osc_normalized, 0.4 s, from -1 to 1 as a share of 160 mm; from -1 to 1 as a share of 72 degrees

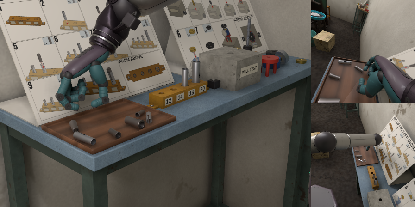R 620 -31 35, -19 16 -97, 58 81 2, 14, tips 18 27 106, 17 67 107, 6 44 74, -10 40 66, -21 39 60. Camera 87 649 364, 45 -82 -34, -88 -48 0

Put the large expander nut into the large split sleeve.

[0.022, 0.072, -0.028, -0.002, 0.003, -0.013, 0.72, 0.000, 0.000, 0.000, 0.000, 0.000, 0.000, 0.000, 0.000, 0.000, 0.000, 0.000, 0.000, 0.000, 0.000, 0.000]
